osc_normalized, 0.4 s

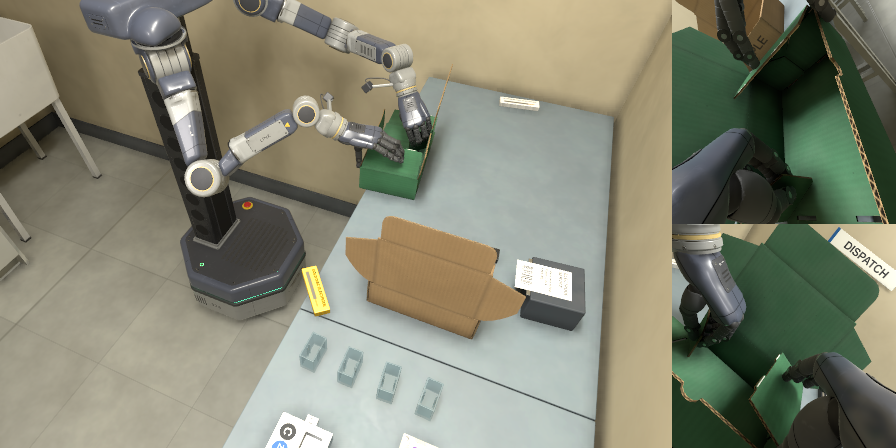R 605 -95 970, 39 11 -91, 88 25 40, 96, tips 15 -11 123, 21 98 126, 4 107 125, -13 107 121, -28 103 103. L 656 78 921, 26 16 -95, -49 87 1, 0, tips 15 -43 123, 20 -55 126, 5 -52 124, -12 -49 120, -24 -48 108. Base. Camera 880 -1022 1783, -26 61 -74, 92 40 0

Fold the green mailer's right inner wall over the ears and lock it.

[0.034, 0.004, -0.021, -0.197, 0.065, 0.072, -1.00, 0.000, 0.000, 0.000, 0.000, 0.000, 0.000, 0.000, 0.000, 0.000, 0.000, 0.000, 0.000, 0.000, 0.000, 0.000, 0.000, 0.000, 0.000, 0.000, 0.000, 0.000, 1.00, 0.000, 0.000, 0.000, 0.000, 0.000, 0.000, 0.000, 0.000, 0.000, 0.000, 0.000, 0.000, 0.000, 0.000, 0.000, 0.000, 0.000, 0.000]
